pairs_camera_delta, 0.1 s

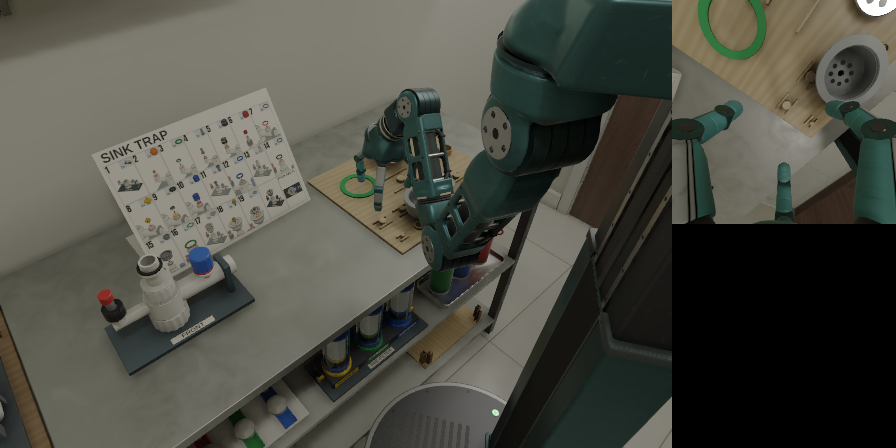R 106 -83 1067, 2 74 68, 74 45 -51, 107, tips 0 -62 152, 54 31 152, -54 31 152. Base. Camera 783, -2 -73 -68

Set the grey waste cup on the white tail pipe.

position x=+48 y=-2 z=+21 rotation rx=+0.2 ry=+5.8 rz=+5.1 grip=+1 thumb thumb_x=+0 thumb_y=-1 thumb_z=+0 index index_x=+1 index_y=+0 index_z=+0 middle middle_x=+0 middle_y=+1 middle_z=+0 | base forward=+0 left=+0 turn_left=+0.0
